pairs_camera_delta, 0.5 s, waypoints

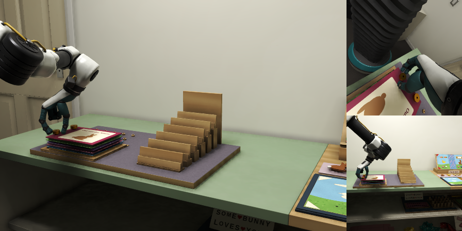R -379 47 1239, 1 97 24, -100 -1 6, 31, tips 15 24 125, 24 70 125, 6 70 125, -10 40 66, -21 39 59. Base. Camera 400, -1 -97 -23

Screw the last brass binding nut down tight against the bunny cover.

position x=+0 y=+0 z=+0 rotation rx=-0.5 ry=-3.1 rz=-1.0 grip=-1 thumb thumb_x=+0 thumb_y=+0 thumb_z=+0 index index_x=+0 index_y=+0 index_z=+0 middle middle_x=+0 middle_y=+0 middle_z=+0 ring ring_x=+0 ring_y=+0 ring_z=-1 little little_x=+0 little_y=+0 little_z=-1 | base forward=+0 left=+0 turn_left=+0.0
